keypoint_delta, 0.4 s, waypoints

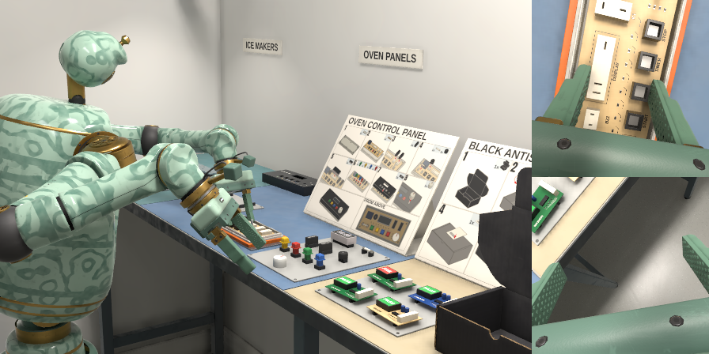R -24 419 1191, 67 74 -8, -14 3 -99, 110. L -68 525 1747, 22 91 -36, -85 0 -52, 55. Base. Camera 556, 0 23 97, 100 0 0

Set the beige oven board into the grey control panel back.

R500500500 L500501499487501493513501509
